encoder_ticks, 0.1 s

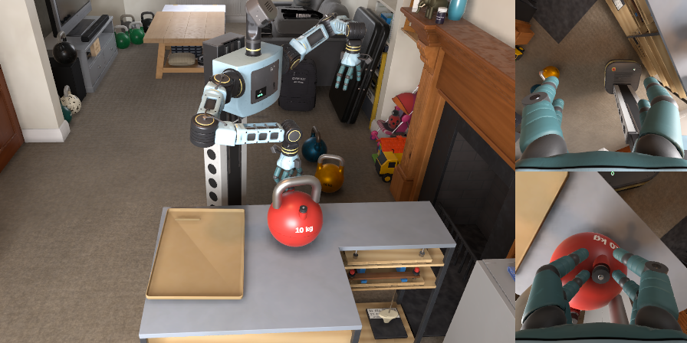R joints 76 66 -86 119 -99 85 153, 410 -251 198, 0 0 -100, 18 98 0, 32, tips 19 -24 131, 19 24 131, -19 25 132, -19 -25 132. L joints 151 67 -125 120 120 -99 138, 366 272 426, 0 0 -100, 0 -100 0, 112, tips 19 66 131, 19 -66 131, -19 -66 131, -19 66 131. Torso joints 692. Base. Camera 1112 -1416 1158, -49 67 -56, 80 60 2
2918,2802,1066,3402,921,3014,3792,32,19,-24,131,19,24,131,-19,25,132,-19,-25,132,3763,2807,627,3411,3409,922,3622,112,19,66,131,19,-66,131,-19,-66,131,-19,66,131,692,0,0,2048

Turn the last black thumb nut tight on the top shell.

2939,2809,1043,3403,928,3006,3677,32,19,-24,131,19,24,131,-19,25,132,-19,-25,131,3763,2807,627,3411,3408,922,3622,112,19,66,131,19,-66,131,-19,-66,131,-19,66,131,692,0,0,2048
